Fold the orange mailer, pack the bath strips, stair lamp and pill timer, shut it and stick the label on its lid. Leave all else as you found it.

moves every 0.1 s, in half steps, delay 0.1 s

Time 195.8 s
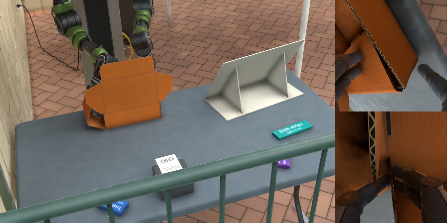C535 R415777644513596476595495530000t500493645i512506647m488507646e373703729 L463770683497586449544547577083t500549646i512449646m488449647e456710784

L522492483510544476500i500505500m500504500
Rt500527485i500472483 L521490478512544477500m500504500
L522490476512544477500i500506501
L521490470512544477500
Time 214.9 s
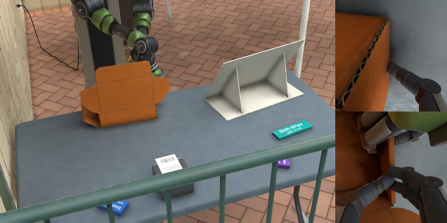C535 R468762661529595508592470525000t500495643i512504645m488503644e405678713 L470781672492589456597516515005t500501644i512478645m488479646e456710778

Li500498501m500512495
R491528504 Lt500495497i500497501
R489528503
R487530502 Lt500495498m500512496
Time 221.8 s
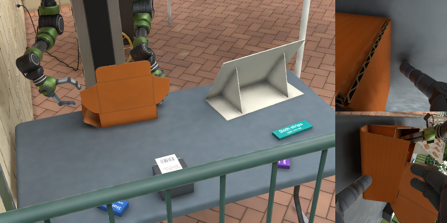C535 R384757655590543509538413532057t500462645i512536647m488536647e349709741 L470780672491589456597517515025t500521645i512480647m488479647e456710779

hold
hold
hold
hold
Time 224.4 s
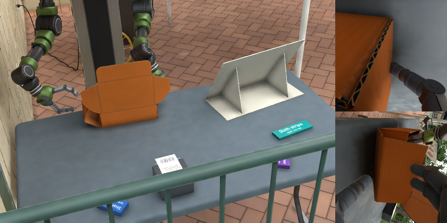C535 R381763655593536510531411532057t500462645i512536647m488536647e347708738 L470781672491589456597517515003t500504643i512484645m488484646e456710779

R540514504500498500500
R558522505 L502508501
R565522505 L501516498
R560512506498502511500 L500518500
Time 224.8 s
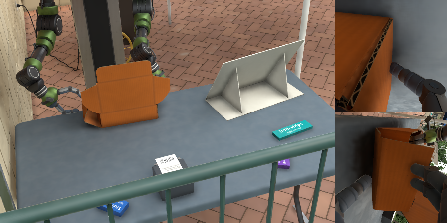C535 R388766655593536511531411533057t500462645i512536647m488536647e348708738 L470781672491589456597517515003t500504643i512484645m488484646e456710778

R548498506495506523500
R539488505492510532500
R535482505490512539500
R536482506490512539500
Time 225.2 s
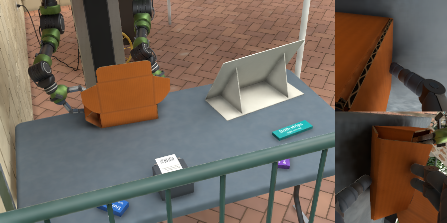C535 R396766656588548507543416534057t500462645i512536647m488536647e351709742 L470781672490589455597518515003t500504643i512484645m488484646e456710778

R538482507490512539500i500500499
R538486507490512539500
R540490508491512541500
R541492506490512543500t500501501
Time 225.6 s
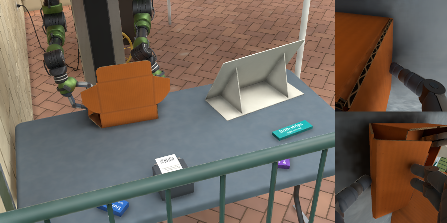C535 R401764657574567497564431534057t500462645i512536646m488536647e353710748 L470781672490589455597518515003t500504643i512484645m488484646e456710778

R541496506489512545500
R541498506489512545500
R539502505490514543500
R537504504487514544500
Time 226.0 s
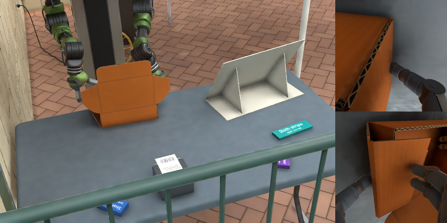C535 R407764658554584488582452533057t500463646i512536646m488536647e355710749 L470781672490589455597518515003t500504643i512484645m488484646e456710778

R535508505484514542500
R528510503484512542500
R521512501486512541500i500499501
R513510498491510530500
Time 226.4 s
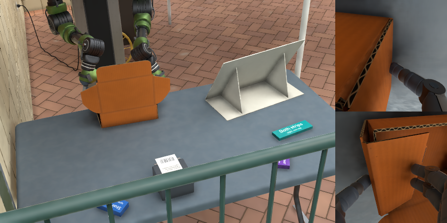C535 R412765659530592477593477529057t500463646i512536646m488536647e360709746 L470781672490589455597518515003t500504643i512484645m488484646e456710778

Rt500501499
R503502499499502506500
hold
hold
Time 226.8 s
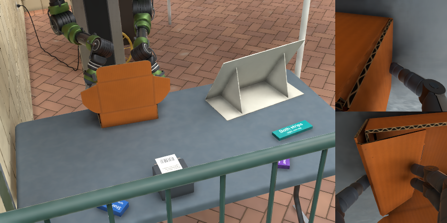C535 R413766658520594473596487526056t500463645i512536647m488536647e363708744 L470781672490589455597518515003t500504643i512484645m488484646e456710778

R494514499499500502500i500497500m500497500
R488528497t500500501i500494500m500495500
R488538500498502503500i500499500m500495500
R494536501496502502500m500495500
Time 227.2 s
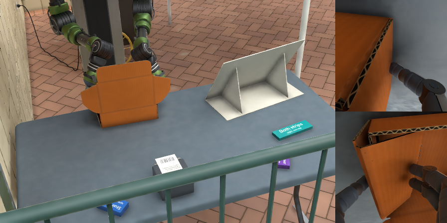C535 R412769658519594473596488526054t500463646i512534647m488533647e363708744 L470781672490589455597518515003t500504643i512484645m488484646e456710778

R495534504496502502500m500495500
R495532504494500501500m500495500
R495534504487500499500m500495500
R495534504479500496500t500503499i500498499m500499499
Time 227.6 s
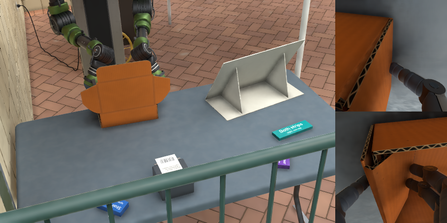C535 R411774658518594470596490525052t500462646i512535647m488528647e363709744 L470781672490589455597518515003t500504643i512484645m488484646e456710778

R492532502t500507498i500495499m500497499
R490526501489500498500
R492518497t500506499i500495499m500495499
Rt500505499i500495499m500494499
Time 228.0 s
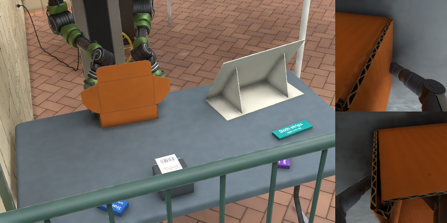C535 R410779659519590462596490526043t500469644i512531646m488526646e360709748 L470781672490589455597518515003t500504643i512484645m488484646e456710778

Rt500506499i500494499m500493499
Rt500506499i500494499m500493499
R500500500t500506499i500494499m500493499
Rt500506500i500494500m500492499
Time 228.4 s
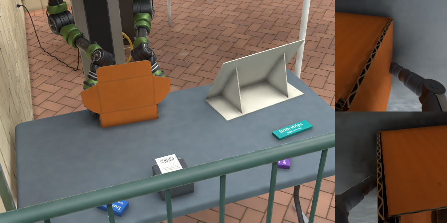C535 R409780658519590461596491526030t500475643i512524645m488521645e360709748 L470781672490589455597518515003t500504643i512484645m488484646e456710778

Rt500506500i500494500m500492499
Rt500506499i500494499m500491498
Rt500506499i500494499m500491498
Rt500506498i500494499m500492498
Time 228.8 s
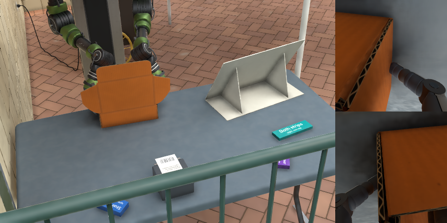C535 R409780659519590461596491526018t500482643i512518645m488515645e360709748 L470781672490589455597518515003t500504643i512484645m488484646e456710778

Rt500506499m500493499
Rt500509497i500494499m500491498
R500500500t500509497
R498500499t500512496i500493499m500490497
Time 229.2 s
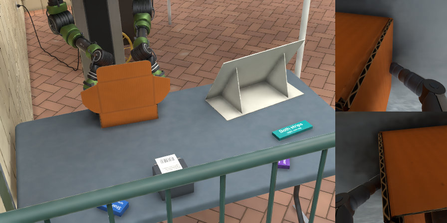C535 R409780658519590461596491526009t500485643i512511644m488509645e360709748 L470781672490589455597518515003t500504643i512484644m488484646e456710778

R498500499499502502500t500512495i500494498
R498500499500500500500t500513495i500494498m500491496
R498498499501498494500t500513495i500493498m500489496
R496498500504494486500i500493497m500488495
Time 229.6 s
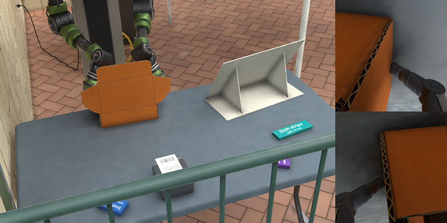C535 R409780658519590461596491526005t500487642i512509643m488508645e360709748 L470781672490589455597518515003t500504643i512484644m488484646e456710778

R496498500505490480500t500514494i500491497m500487495
R496498500505488477500t500515494i500490496m500485494
R496498500505488477500t500516493i500489495m500484493
R497498501504490479500i500487494m500483492
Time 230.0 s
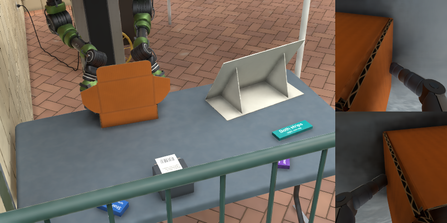C535 R408780658531588465593479531004t500488642i512510644m488509646e357710750 L470781672490589455597518515003t500504643i512484644m488484646e456710778

R497498501t500517492i500486494m500482491
hold
R500498500t500518491i500485492m500481490
hold
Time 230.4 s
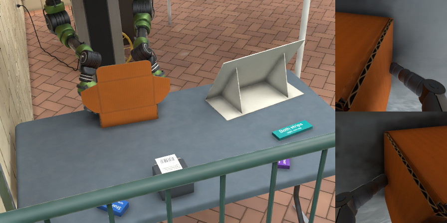C535 R408780658538586467590473534004t500488642i512510645m488509646e355710752 L470781672490589455597518515003t500504643i512484644m488484646e456710778

Rt500519490i500483491m500479489
hold
R500500500500500504500t500521490i500482491m500478489
R503504499498500515500
R504508500495500523500t500522489i500481490m500477488
R504508500493498526500
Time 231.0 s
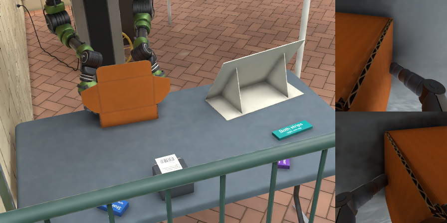C535 R408780658535587467591476533003t500489642i512510645m488509646e356710751 L470781672490589455597518515003t500504643i512484644m488484646e456710778

R504510500495498527500
R506512499495500527500
R503512499495500523500
R503512499
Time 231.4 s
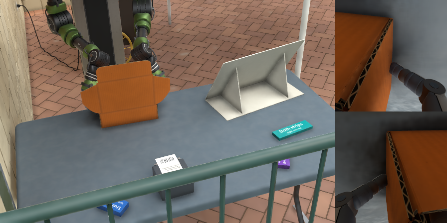C535 R408780658522591464593491534003t500489643i512509644m488507645e359710749 L470781672490589455597518515003t500504643i512484645m488484646e456710778

hold
hold
Rt500523488m500480490
hold
hold
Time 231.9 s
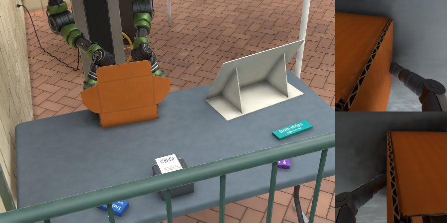C535 R409780658516591462594497534003t500488643i512509644m488507645e360709748 L470781672490589455597518515003t500504643i512484645m488484646e456710778

R498510499504500493500 L500510500t500484491i500515495m500515494
R498510499505500484500 L500502500t500496498i500504499m500504499
R497508498506498478500 Lt500501500i500499500m500499500
R497506501505498477500 L498494499t500502500i500498500m500498500
R498506499503500483500t500522488i500480490 L492456497t500503500i500497500m500497500
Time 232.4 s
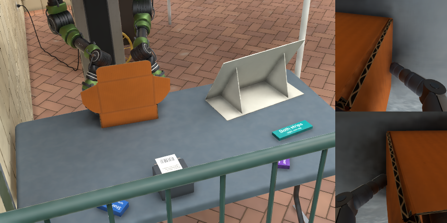C535 R408780658523590464593490534003t500488643i512509644m488507645e359710749 L470781672491589456597518515006t500506643i512483645m488483646e456710778

L487410494t500503500i500497500m500497500
R499506502502500497500 L486374496t500502500
L488370500t500501499i500501500m500501500
R501506503 L493406500i500503500m500503500
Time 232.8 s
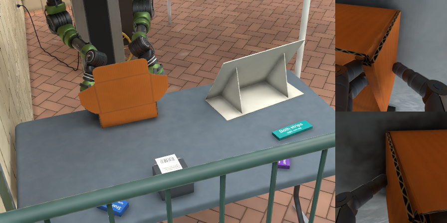C535 R408780658529589465593483534003t500488643i512509644m488507646e357710750 L469769671491589456597517515014t500510644i512480645m488480646e456710779

L496450500t500499499i500505500
Lt500501500m500501500
Rt500521489i500480489m500478488 Lt500507502i500501501
Lt500508502i500498501m500499500
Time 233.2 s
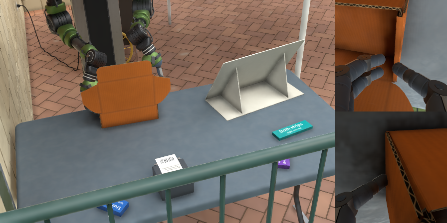C535 R409780658529589465592483534003t500489642i512509644m488508646e357710750 L468757671491589456597517515011t500511643i512484645m488482646e456710779

Lt500507501i500498501
Lt500504501i500498501
L501500503
L500498504
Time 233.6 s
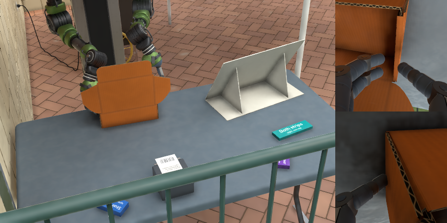C535 R409780658529589465592483534003t500489642i512509644m488508646e357710750 L468757671491589456597517515021t500519645i512482646m488481646e456710779

hold
hold
hold
L464496478515504507500t500496500i500504500m500504500
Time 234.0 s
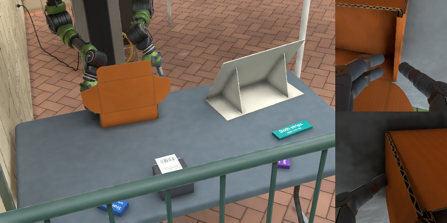C535 R409780658529589465592483534003t500489642i512509644m488508646e357710750 L468757671491589456597517515021t500520645i512481646m488481646e456710779

L430494454527506514500t500495500m500505500
L403490433538508519500t500495500i500505500
L394492428541508521500t500495500i500505500m500505500
Rt500521490i500479488 L393490426543510522500t500495500i500505500m500505500
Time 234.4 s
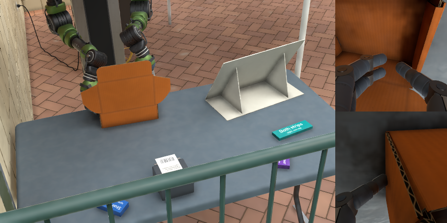C535 R409780658529589465593483534003t500489642i512509644m488508646e357710750 L456757664483594470596522515012t500515645i512486647m488486646e455707767

L391490430540510523500t500495500i500505500m500505500
L387492439532508517500t500495500i500505500m500505500
L381498450521504511500t500495500i500505500m500505500
L373504461510502506500t500496500i500505500m500505500
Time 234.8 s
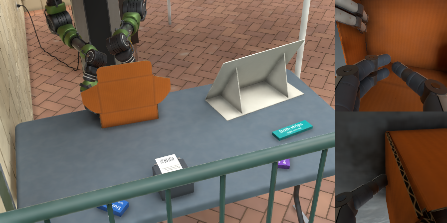C535 R409780658529589465592483534003t500489643i512509644m488508646e357710750 L437756653472596492594529516000t500509645i512492647m488491647e450696742

L374506469505500503500t500496499i500503499m500503499
L390514484t500487493i500510495m500510495
L417518493t500477486i500518490m500518490
L451516500t500476485i500520490m500519490
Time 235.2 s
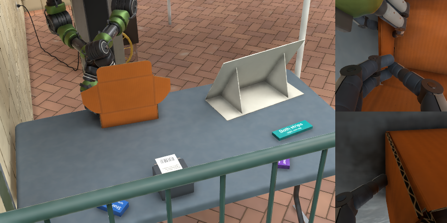C535 R409780658529589465592483534003t500489643i512509644m488508646e357710750 L417758648470595495594530517000t500503644i512496645m488496645e440686730

L477508502t500484491i500514494m500513494
Lt500492496i500508497m500507497
Lt500498499i500502499m500502499
Lt500503501i500498500m500498501
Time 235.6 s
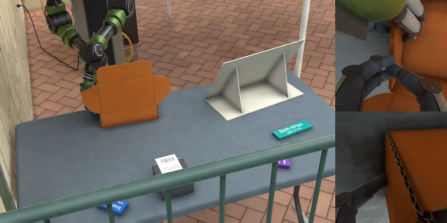C535 R409780658529589465592483534003t500489643i512509644m488508646e357710750 L413759648470595495594531517000t500502643i512497646m488497645e437684729

hold
L502502501i500499500
L502508501
L503514502
L505516503
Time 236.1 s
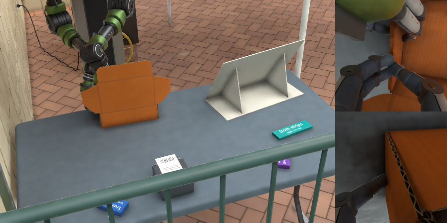C535 R409780658529589465592483534003t500489643i512509644m488508646e357710750 L413760648470595495594531516000t500504644i512495646m488495646e437684729

L509518505
L509518505
L509524505i500501500
L509530505m500501500
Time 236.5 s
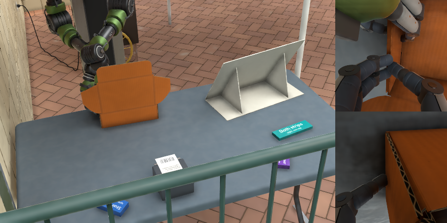C535 R409780658529589465592483534003t500489643i512509644m488508646e357710750 L413761648469595495594531516000t500504644i512494646m488494646e438684728

L509532505m500502500
Rt500520490i500478487m500477487
Li500503500
Lt500499500m500503500
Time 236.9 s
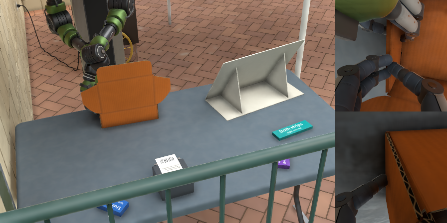C535 R409780658529589465592483534003t500488643i512509644m488508646e357710750 L413762648468595495593532516000t500504644i512493645m488493646e438683728

hold
Li500504500
hold
Lm500504500
Rt500515494i500483491m500483491
Rt500505498i500494497m500494497
Rt500499500i500500501m500499500
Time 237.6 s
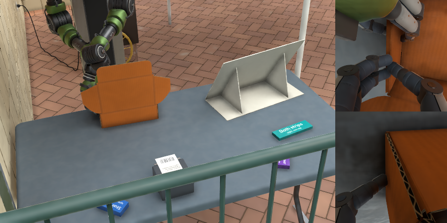C535 R409780658529589465592483534003t500488643i512509644m488508646e357710750 L413762648468595495593533516000t500503644i512493645m488493646e438684728

Rt500501500i500499500m500499500
Rt500501500i500499499
Rm500498499
Ri500498499
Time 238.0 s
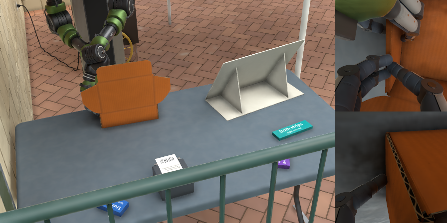C535 R409780658529589465592483534007t500487643i512511645m488510647e357710750 L414762648468595495593532516000t500503644i512493645m488494646e438684728

hold
Rt500502499i500497499m500497499
hold
Rt500503499i500496499m500496498
R499500502t500496499i500502499m500502498
R499494502i500503499m500503498
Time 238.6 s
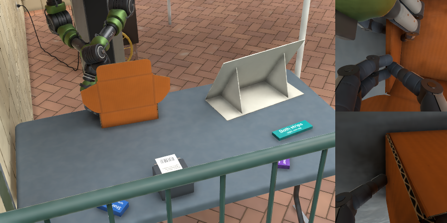C535 R409780658529589465592483534007t500487643i512511645m488510647e357710750 L414762648468595495593532516000t500503644i512493645m488494646e438684728

R499490502t500496500i500504499m500504499
Rt500499501
Rt500502501m500501501
Rt500500501i500502501m500506501
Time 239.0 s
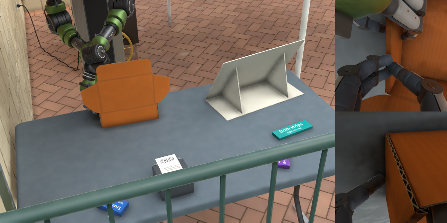C535 R408779659529589466592483534014t500483643i512515644m488513645e357710751 L414762648468595494593532516000t500503644i512493645m488494646e438684728

R501500498t500498501i500503502m500506501
Rt500496502i500504503
Ri500503502
Rt500497501i500502501 Lt500499500
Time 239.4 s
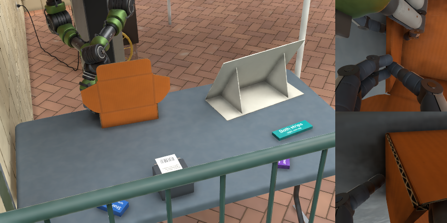C535 R408779659529589466592483534021t500481645i512518646m488519646e357710751 L414762648468595494593532516000t500503644i512493645m488493646e438684728

Rm500501500
Ri500501500
R499502497 Li500504500
R500502496
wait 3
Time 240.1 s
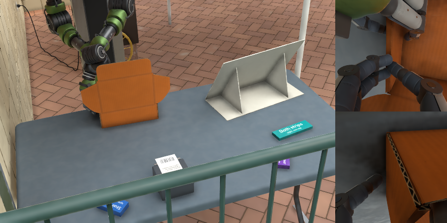C535 R408779658529589466592483534024t500479645i512520647m488520646e357710751 L414762648468595494593532516000t500503644i512493646m488493646e438684728

L500508504
L495488504
L495486504
L498486503
hold
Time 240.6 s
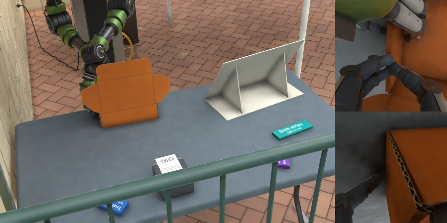C535 R408779657529589466592483534024t500479645i512520647m488520646e357710750 L413761647469595495594531517000t500504645i512495646m488495646e438684729

hold
L500502504
L501510503
L503516502
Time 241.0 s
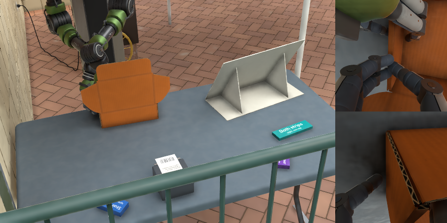C535 R408779658529589466592483534024t500479645i512520647m488520646e357710751 L413760648470595495594531516000t500504645i512495646m488495646e437684729

L507522504
R501500503 L509524505
L509530508
L507532507
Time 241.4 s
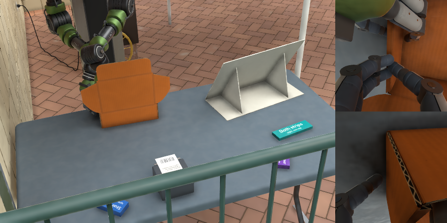C535 R408779658529589466592483534024t500479645i512520647m488520646e357710751 L413762648469595495594531516000t500504645i512495646m488495646e438684729

Lt500498499
hold
hold
hold
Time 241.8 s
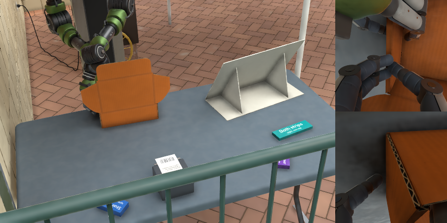C535 R408779658529589465592483534024t500479645i512520647m488520646e357710751 L413762648468595494593532516000t500504644i512495645m488494646e438684728

hold
hold
hold
hold
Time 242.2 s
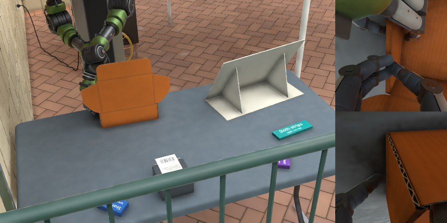C535 R408779658529589465592483534024t500479645i512520647m488520646e357710750 L414762648468595494593532516000t500504644i512494645m488494646e438684728

Rt500494500i500506500m500506500 L505504503
Rt500485500i500515500m500515500 L506480501
Rt500478500i500522500m500522500 L528462503
R500490500t500475500i500526500m500526500 L550450507
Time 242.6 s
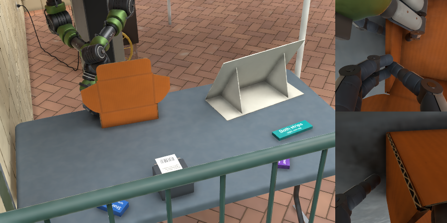C535 R408779658529589466592483534036t500473645i512526647m488526647e357710751 L414762648469595495594531516000t500504644i512495646m488494646e438684729

R497452505t500482500 L567456518
R495410508 L570468524
R492378509 L571478525
R487374502500496500500 L569484529498500499500
